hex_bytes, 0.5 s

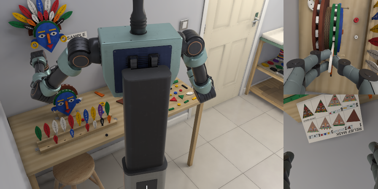R 126 753 1524, -35 60 72, -93 -12 -35, 126, tips 0 -75 146, 12 74 147, -12 74 147. L -543 938 1372, 10 98 17, 54 9 -83, 0, tips 0 8 144, 12 -6 146, -12 -7 146. Base. Camera 1979, 1 58 81, 100 -1 0

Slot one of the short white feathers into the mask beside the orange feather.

80080080080080080000080080080080080080080080080082580B87880C805802FFF800800800800800800800800800800800800
